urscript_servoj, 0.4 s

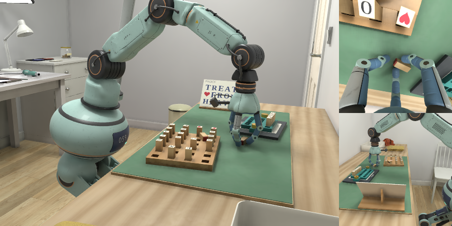R joints 21 39 70 5 60 -100, 552 -219 26, 0 0 -100, 23 97 0, 30, tips 0 -23 147, 19 12 146, -20 12 146. Torso joints 155. Base. Camera 652 -1195 345, -31 92 -24, 94 33 3
servoj([0.3694, 0.6786, 1.2266, 0.0807, 1.0491, -1.7466])
rq_move(201)
set_thumb([0.000, -0.023, 0.147])
set_index([0.019, 0.012, 0.146])
set_middle([-0.020, 0.012, 0.146])
set_torso([0.155])
set_base([0.000, 0.000, 0.0000])

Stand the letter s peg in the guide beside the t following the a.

servoj([0.3371, 0.6621, 1.2506, -0.0173, 1.0245, -1.6735])
rq_move(200)
set_index([0.020, 0.011, 0.147])
